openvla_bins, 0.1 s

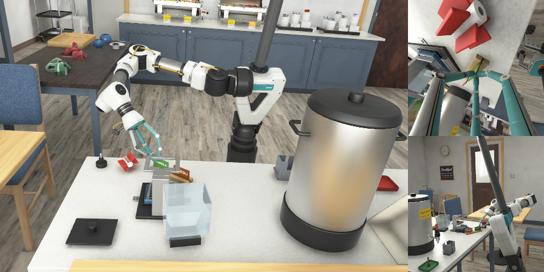R -181 85 1257, 54 84 2, 51 -35 79, 0, tips 0 -9 198, 4 2 199, -4 2 199. Base. Camera 700, 8 -89 -45

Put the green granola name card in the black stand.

129 127 116 129 117 123 31 128 128 128 128 128 128 128 128 128 128 128 128
